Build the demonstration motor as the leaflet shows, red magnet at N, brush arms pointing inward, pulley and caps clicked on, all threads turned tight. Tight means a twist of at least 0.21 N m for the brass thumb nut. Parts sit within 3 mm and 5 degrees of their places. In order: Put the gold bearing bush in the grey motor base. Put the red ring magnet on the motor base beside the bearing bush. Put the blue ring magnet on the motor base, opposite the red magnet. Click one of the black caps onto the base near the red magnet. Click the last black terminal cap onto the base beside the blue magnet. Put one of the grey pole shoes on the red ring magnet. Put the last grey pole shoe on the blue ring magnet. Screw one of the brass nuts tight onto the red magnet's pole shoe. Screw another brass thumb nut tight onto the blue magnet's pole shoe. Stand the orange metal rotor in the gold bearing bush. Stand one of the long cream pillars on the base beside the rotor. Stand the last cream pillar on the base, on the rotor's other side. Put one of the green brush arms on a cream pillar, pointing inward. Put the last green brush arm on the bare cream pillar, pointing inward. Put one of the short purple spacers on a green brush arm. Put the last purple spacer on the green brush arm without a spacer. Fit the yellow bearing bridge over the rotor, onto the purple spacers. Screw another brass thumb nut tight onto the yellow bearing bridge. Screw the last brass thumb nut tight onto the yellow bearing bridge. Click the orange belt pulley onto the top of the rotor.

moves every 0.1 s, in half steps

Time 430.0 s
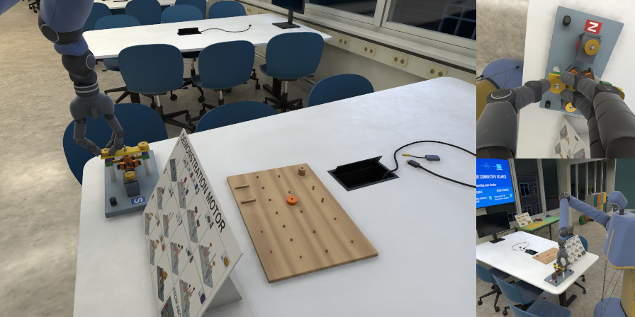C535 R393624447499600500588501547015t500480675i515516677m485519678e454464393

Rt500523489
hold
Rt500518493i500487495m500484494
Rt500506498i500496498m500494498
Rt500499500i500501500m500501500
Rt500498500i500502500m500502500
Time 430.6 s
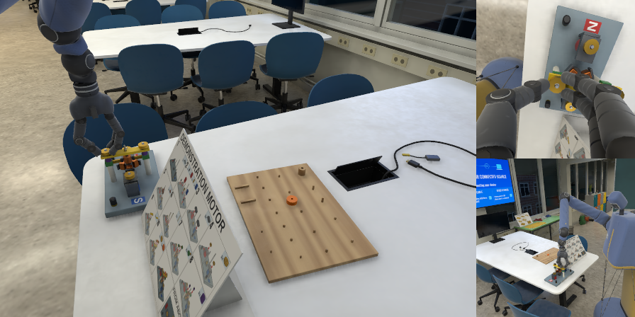C535 R393624447500600500588500547018t500478676i515518678m485520678e454464393

Rt500497500i500503500m500503500
Rt500497500i500503500m500504500
Rt500494500i500508500m500506500
Ri500508500
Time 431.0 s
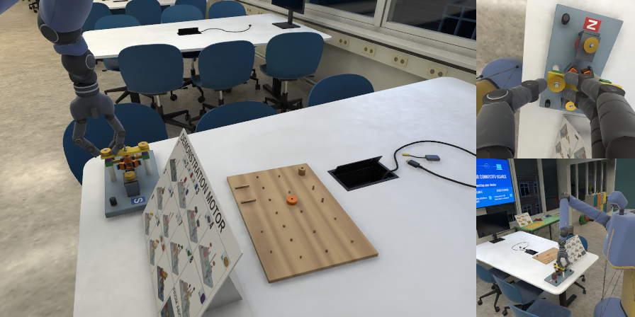C535 R393624447500600500589500546029t500473676i515524678m485525678e454464393

Rt500497501i500507500
Ri500502500
R498494501i500499500
R498478501
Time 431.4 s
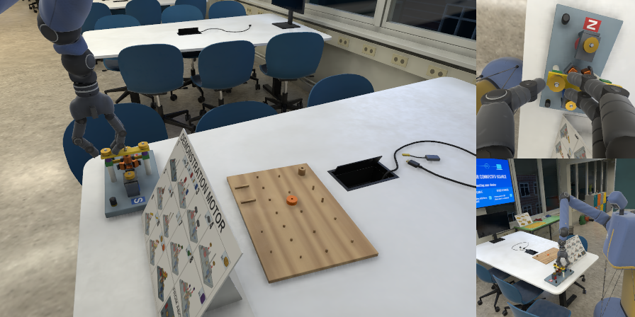C535 R393624447500600500589500546033t500471677i515528678m485527678e454464393

R503462501500504500500
R522456505500512500500e529490471
R549460511500522500500e561516465
R580474516500528500500e573526462
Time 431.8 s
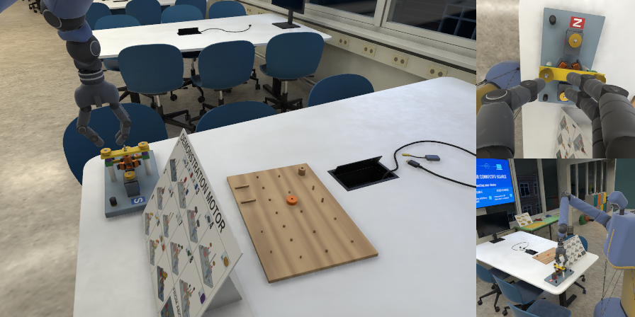C535 R400616448500600500593500536033t500471677i515527678m485527678e460462387

R601488518500530500500e570528461
R607496517499532498500e579546461
R607502513501530497500t500497500i500504500m500504500e578550460
R608508505501530497500e577556458
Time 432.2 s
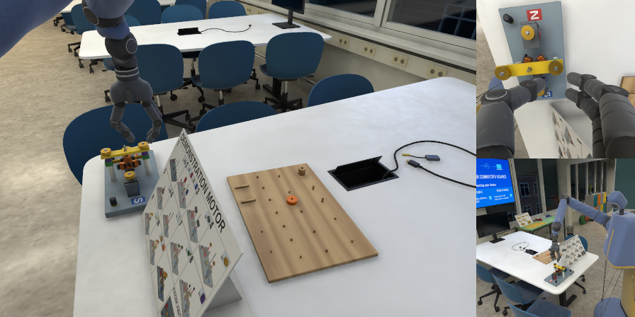C535 R424616452500600500599500515036t500470677i515529678m485529678e476470378

R609508503501530497500t500497500i500503500m500503500e577558456
R609512498499528498500e563550460
R609514498501528497500e561552456
R609516494501528497500e562562454
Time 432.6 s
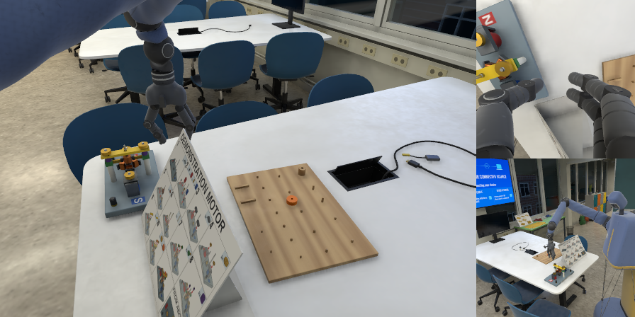C535 R447619451500600500600500493040t500468677i515530678m485530678e491480368

R609518488501528497500e554554455
R607518484499526498500e544540458
R607518484499528498500e551556452
R605520480501528497500e550560451
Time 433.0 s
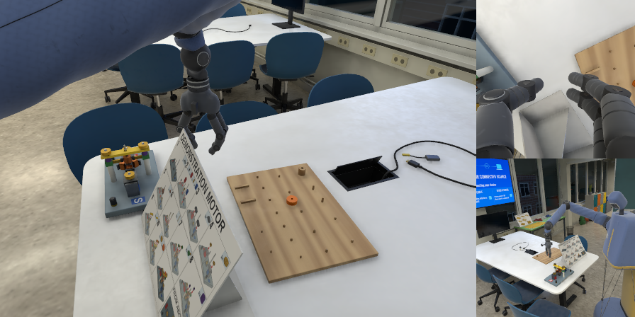C535 R470624448500600499596500474040t500468677i515530678m485530678e502491357

R606522476500528496500
R606520471498528496500
R601522471499528498500
R604522468501528497500
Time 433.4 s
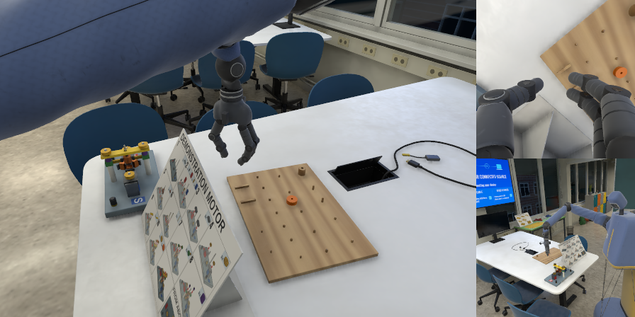C535 R492629442501600499589499455040t500468677i515530678m485530678e510498347

R602524464501528497500
R601526460499528498500e523528459
R595526458499528498500e519526465
R594526455501530497500e521532460
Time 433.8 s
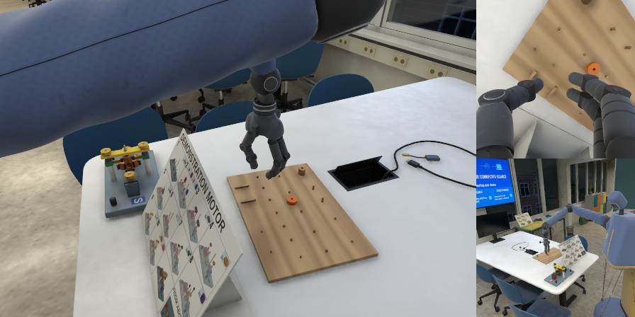C535 R514635434501600498578498437040t500468677i515530678m485530678e515504337

R591528454501530497500e527556454
R578530455499528498500e524556461
R561528461499524498500e516542473
R540524473498518496500
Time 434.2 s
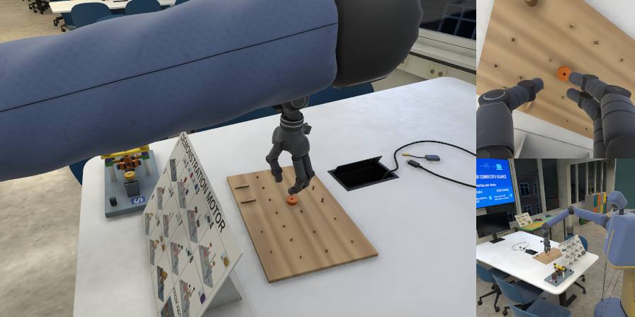C535 R529642425501600497564497424040t500468677i515530678m485530678e519513328

R523518483499514498500
R507510492
R501502497501502497500
hold
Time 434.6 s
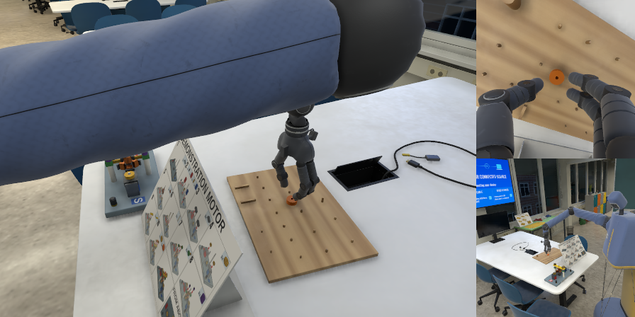C535 R532644424502600497561497421040t500468677i515530678m485530678e520515327

R497496499
R497496499500500500500
R497496499
R497504499
R499516498
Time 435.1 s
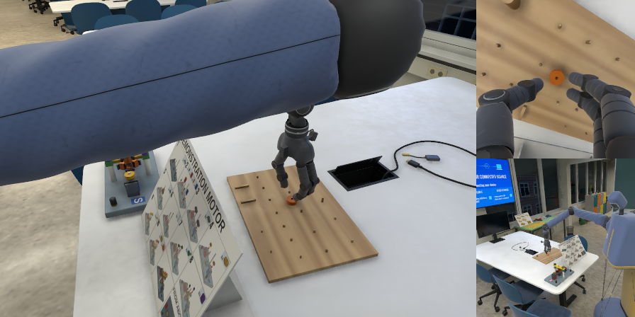C535 R532645424502600497561497421040t500468677i515530678m485530678e520515327

R499528498
R497534499
R497532499t500509500i500492500m500491500
R497524499t500512500i500488500m500488500
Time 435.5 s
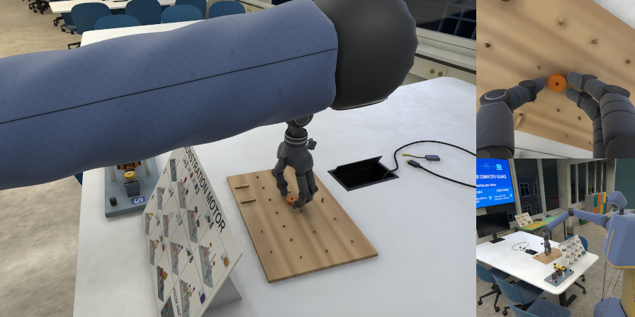C535 R532652424502600497561496421032t500472677i515527678m485527678e520519328

R498512501t500512500i500488500m500488500
R499506498t500502499i500498499m500498499
Rt500506497i500498498m500496498
Rt500511495i500494497m500493496
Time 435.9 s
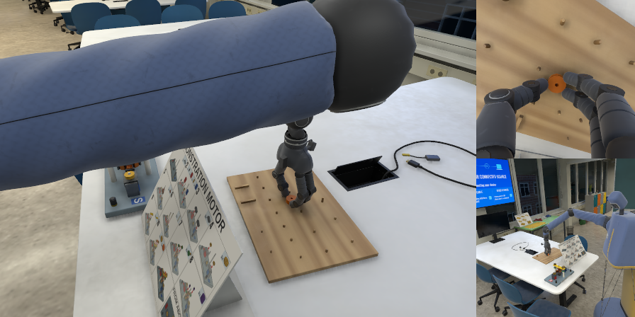C535 R532653424501600498561497421022t500477676i515522677m485522678e521520328

Rt500513496i500493498m500492497
hold
Rt500511497m500492498
R498498496i500493498
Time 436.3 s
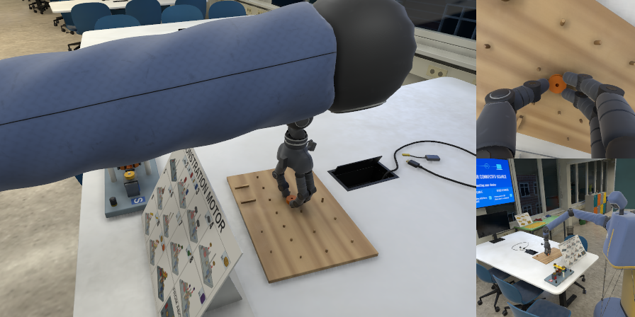C535 R532653424501600498561497421021t500478676i515521677m485521677e521520328

R498488496
R494472501
R485456507
R471448518e492476517
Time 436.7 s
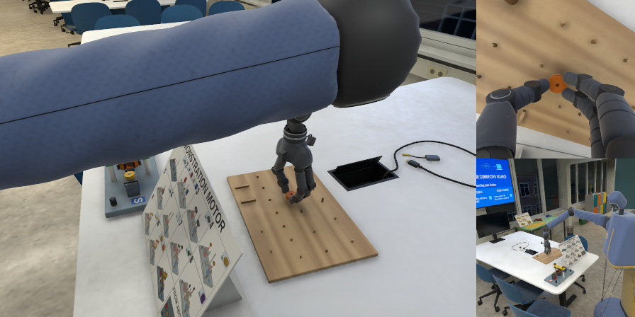C535 R531648425502600497561497421020t500479676i515521677m485522678e520518328

R453446532e487472530
R437450544
R423452548
R411456550
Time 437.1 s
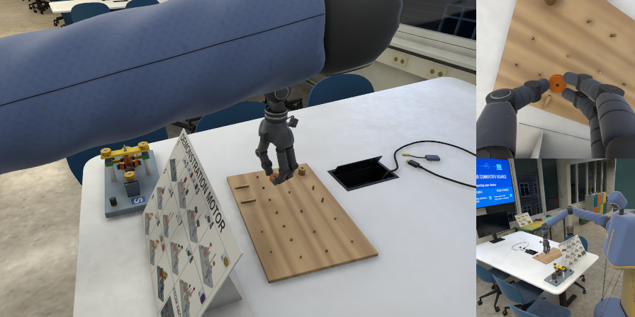C535 R517638434502600497561496421020t500479676i515521677m485522678e518512334

R405458548
R403462547e478480552
R401464543
R399466540
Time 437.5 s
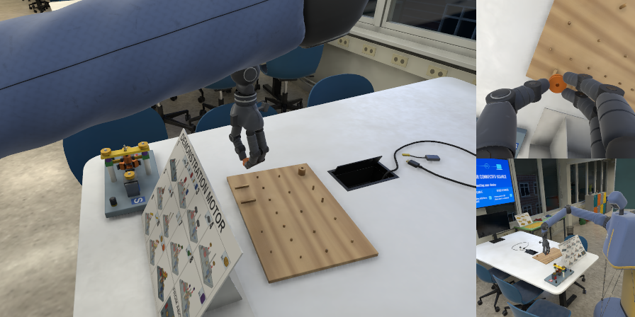C535 R497630444502600497561496421020t500479676i515521677m485522678e513507345

R399468538
R396470532
R395470531m500490497e472484550
R394472527e464466552
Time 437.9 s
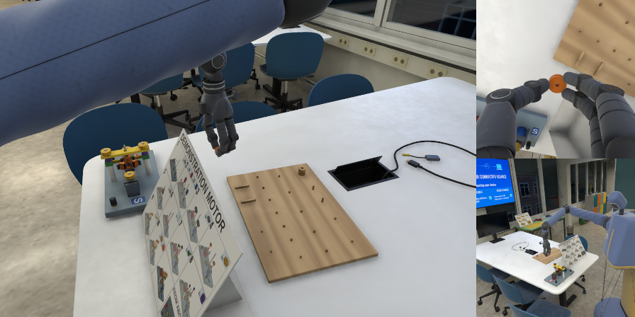C535 R479625450503600497561496421020t500479676i515521677m485521678e508504355

R390470524e457454555
R390472520e460466551
R390474515e466482546
R390480511e468492545
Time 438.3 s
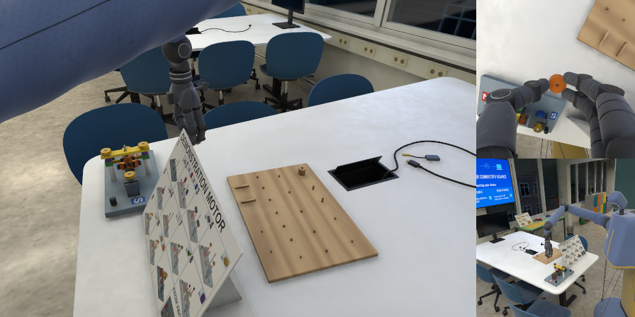C535 R453620455503600497561496421020t500478676i515521677m485521678e499496366

R390478509e466492546
R388478505e464492547
R388480501e460486547
R388482496e449462543
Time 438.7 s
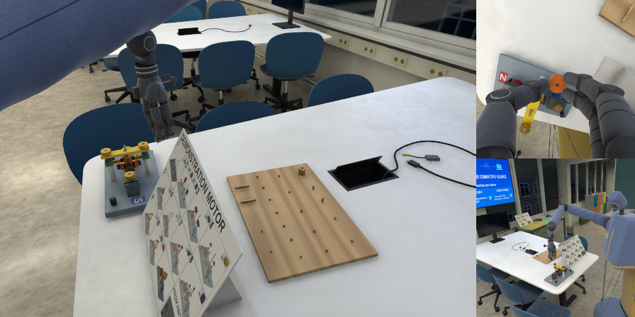C535 R431616456503600497561496421020t500478676i515521677m485521678e490492376

R388484492e447462542
R397488488e459478536
R415496486e471498533
R433502489e479506527
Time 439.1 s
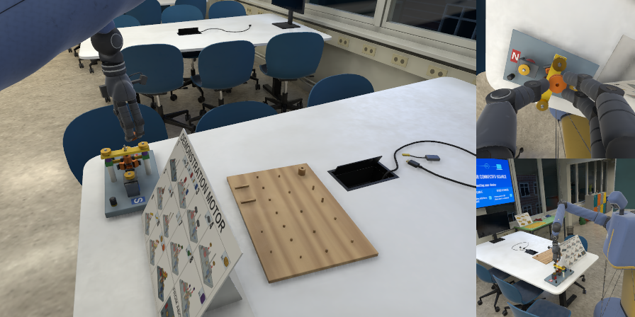C535 R413614454503600497561496421020t500478676i515521677m485521678e480486385

R451508489e489510518
R470510492
hold
R496500500501500502500
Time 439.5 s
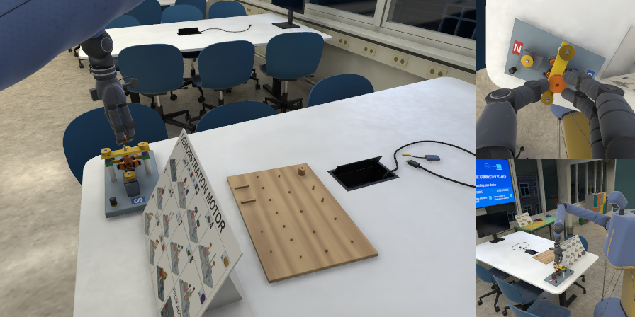C535 R406616453502600497561496421020t500478676i515521677m485521678e477487388

hold
R497498499
R496504500
R496516500
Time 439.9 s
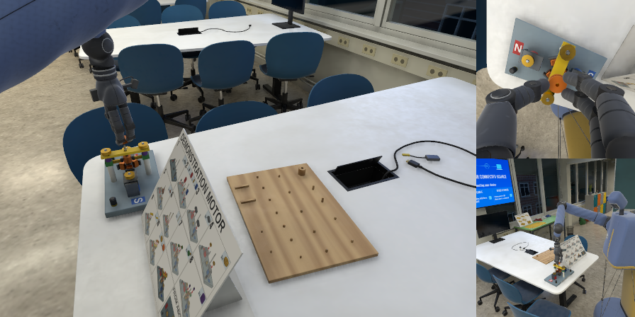C535 R406617453502600497561497421020t500478676i515521677m485521678e478488388

R496520502
R496514502
R497506499
R497504499
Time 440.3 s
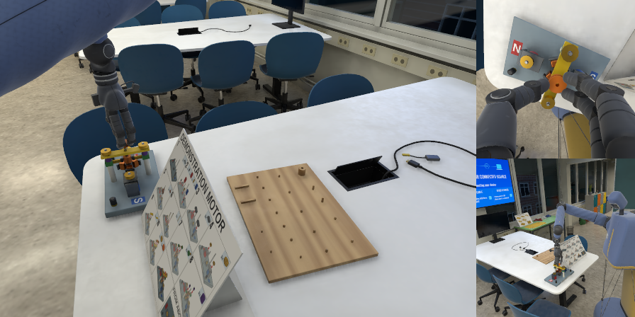C535 R406620453502600497561497421020t500478676i515521677m485521678e478490389

R497504499
hold
hold
hold
R497504499t500513495i500490497m500489496
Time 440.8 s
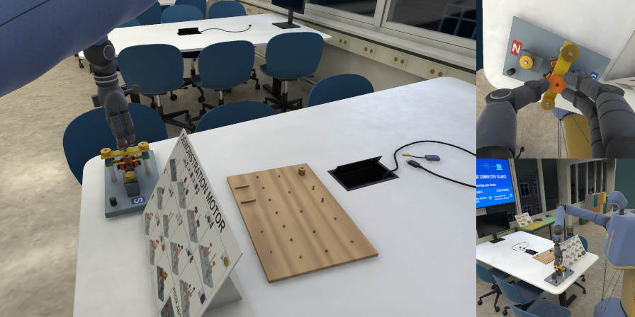C535 R406621453502600497561497421020t500478676i515521677m485521678e478491389

R497510499502500499500t500521491i500484494m500482493
R499512498t500524489i500482493m500480492
R499512498i500481493
R497512499
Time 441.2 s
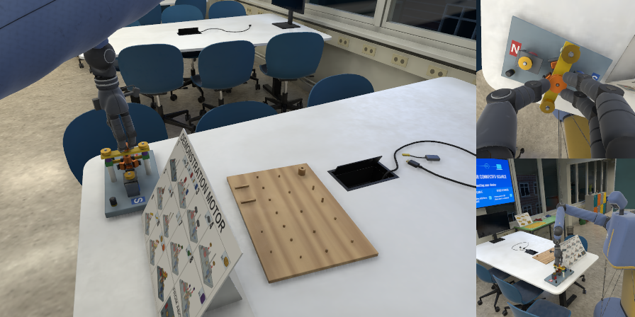C535 R406623453502600498561497421017t500480675i515521677m485519677e478492390

R497514499t500523490
R497514499
R497516499
hold
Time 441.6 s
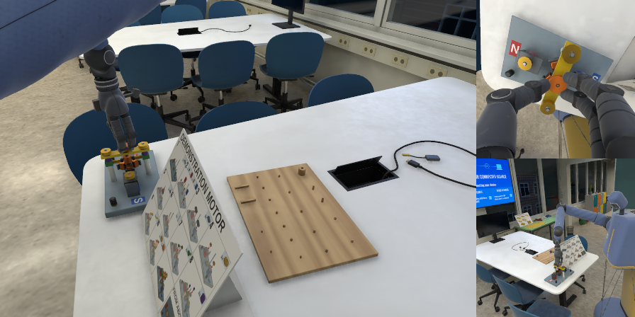C535 R406624453502600498561497420017t500480675i515521677m485519676e478493390

hold
R499506498
R499498498
R499490498
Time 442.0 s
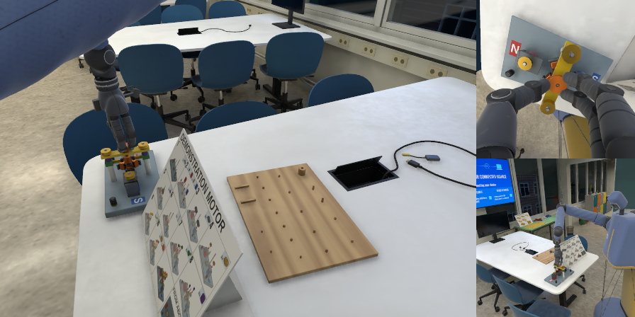C535 R406623453502600498561497420017t500480675i515521677m485519676e478493390

R497484499t500524489
R497484497
hold
hold
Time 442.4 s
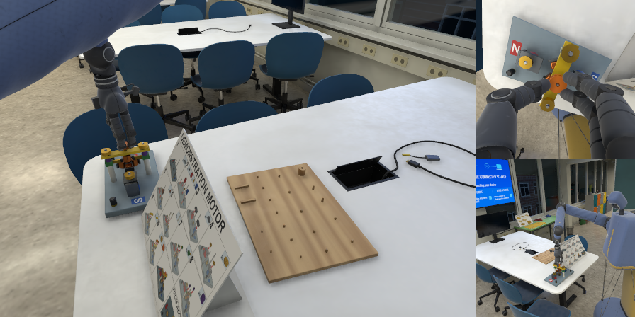C535 R406622453502600498561497421017t500480675i515521677m485519677e479492389

hold
R498502501
R498506501501500497500t500518492i500485494m500486495
R497504499t500506498i500495499m500495499
R496500500t500499500i500501500m500501500
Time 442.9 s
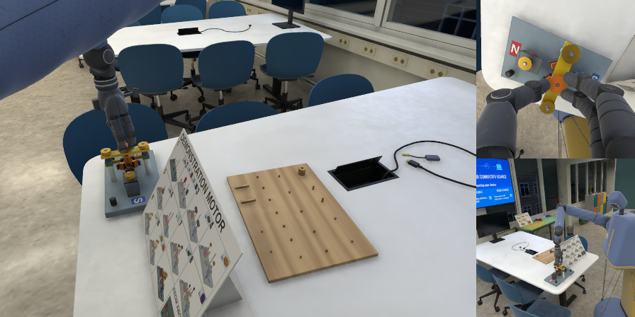C535 R406623453503600498561497421018t500479675i515521678m485519677e478492390

Rt500498500i500502500m500502500
R497496499t500497500i500503500m500503500
R497484499t500497500i500504500m500504500e500490496
R497466499t500489500i500510500m500511500e499478489
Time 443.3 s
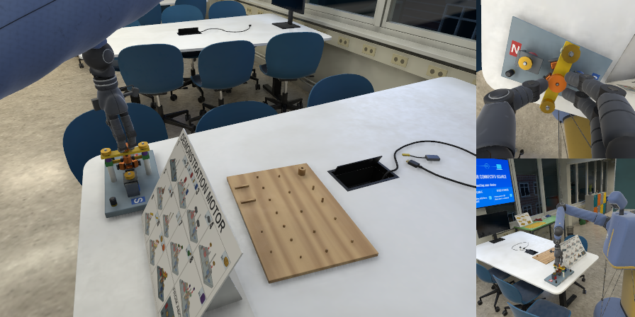C535 R406622453503600499561497421025t500476676i515525678m485523677e478491390

R497446497e501466482
R496430495i500506500m500508501
R491414491t500497501
R487406482
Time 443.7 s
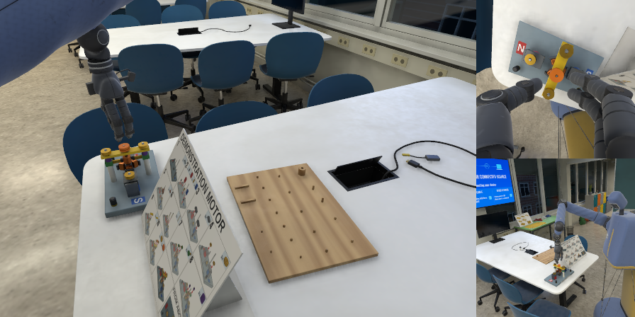C535 R405609452503600499561498421044t500466676i515533678m485533678e477483386

R485412476
R483426477e486438469
R486446480e476430471
R488460483e481448478
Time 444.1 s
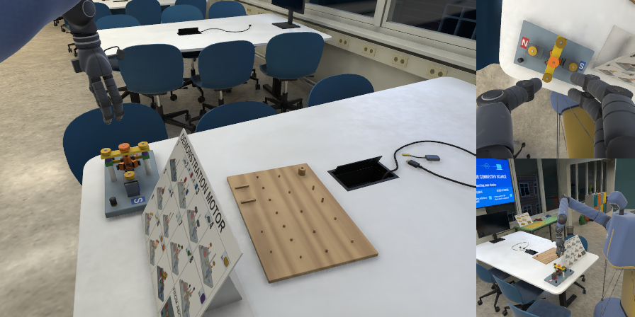C535 R403593448503600499561498421045t500465677i515533678m485533678e475469379

R491478491e495480489
hold
R497498499
hold
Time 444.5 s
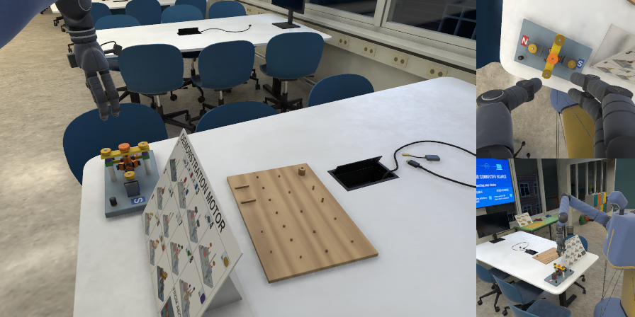C535 R402591446503600499561497420045t500465677i515533678m485533678e473466377

hold
hold
hold
R497496497
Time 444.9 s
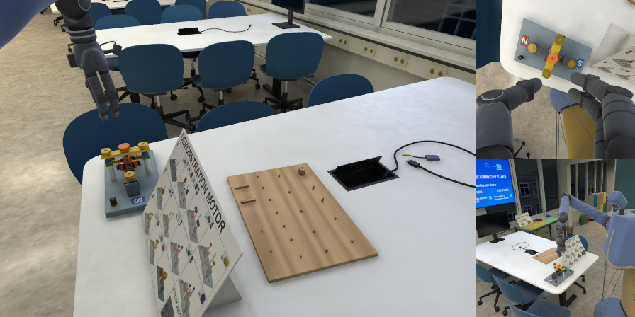C535 R402591446503600499561497421045t500465677i515533678m485533678e473466377

hold
hold
R496498500
hold
hold
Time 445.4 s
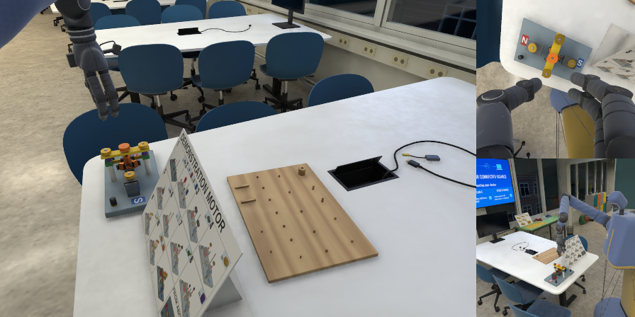C535 R402590446503600499561497421045t500465677i515533678m485533678e473466377

hold
hold
hold
hold
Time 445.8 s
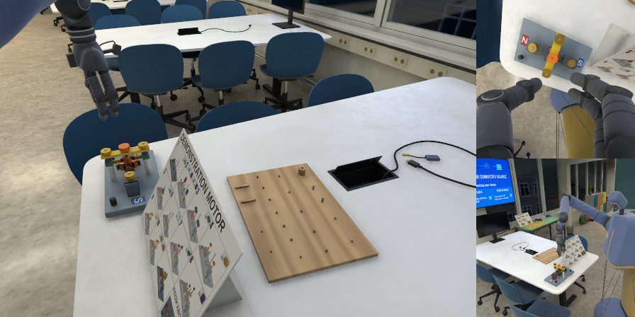C535 R402591446503600499561497421045t500465677i515533678m485533678e473466377

hold
hold
hold
hold
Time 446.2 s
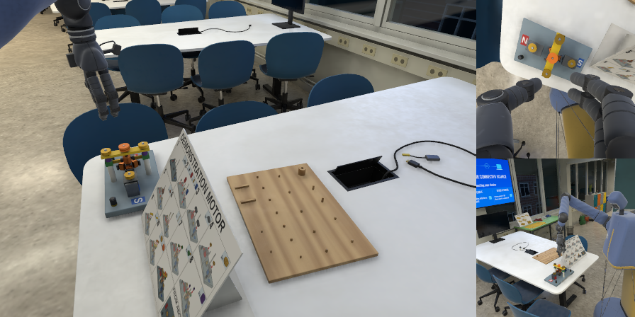C535 R402591446503600499561497421045t500465677i515533678m485533678e473466377

done
